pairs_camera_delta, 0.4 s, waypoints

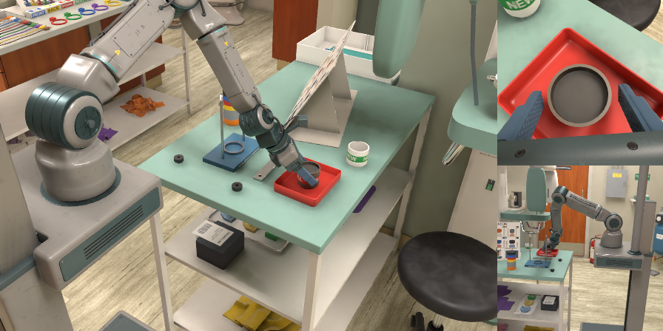R 160 16 1333, 63 57 52, 16 56 -81, 80. Base. Camera 820, 0 -82 -57

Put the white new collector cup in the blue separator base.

position x=-1 y=-40 z=-17 rotation rx=+0.0 ry=-0.9 rz=-0.7 grip=+4 | base forward=+0 left=+0 turn_left=+0.0
